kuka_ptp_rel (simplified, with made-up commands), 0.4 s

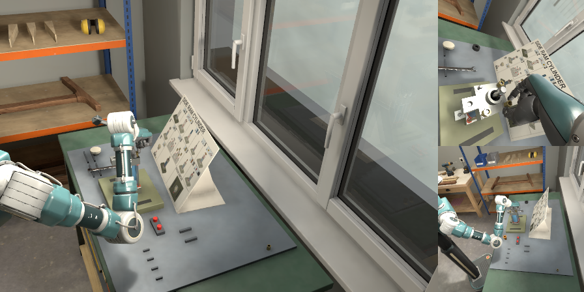R joints 38 21 -14 115 23 -105 18, 565 -150 1006, 4 0 -100, 100 9 4, 7, tips 16 33 124, 16 63 126, 7 45 70, -10 41 62, -22 41 56. Torso joints 696. Base. Camera -525 -884 1920, 77 30 -56, 40 -92 6

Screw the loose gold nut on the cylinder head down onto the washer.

GRIP(0.0)
SET_thumb({thumb_x -8.2, thumb_y 8.4, thumb_z -0.4})
SET_index({index_x 8.6, index_y -8.2, index_z -0.4})
